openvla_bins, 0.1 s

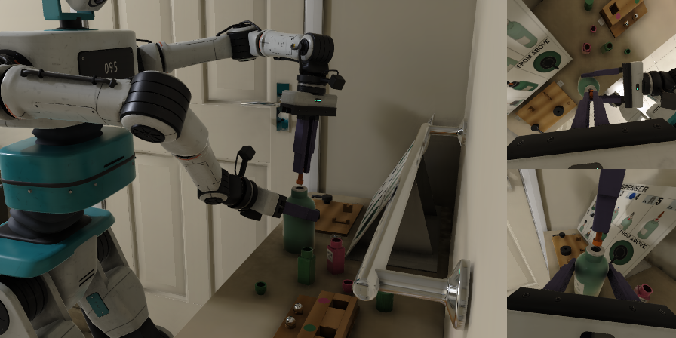R 107 95 1152, 72 24 65, 61 21 -76, 73. L 107 -4 1123, -10 98 19, -78 4 -62, 9. Base. Camera 503, -1 -96 -28

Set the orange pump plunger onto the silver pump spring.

128 128 128 128 128 128 126 128 132 129 128 128 128 0 128 128 128
